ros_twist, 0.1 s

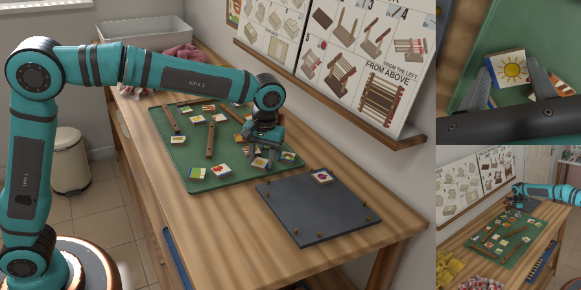R 700 -330 21, 0 0 -100, -45 89 0, 48. Camera 69 -945 646, 51 67 -55, 80 -61 0

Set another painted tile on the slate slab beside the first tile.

twist: {linear: {x: 0.004, y: -0.010, z: 0.121}, angular: {x: 0.01, y: 0.01, z: 0.09}}
gripper: {position: 0.046}
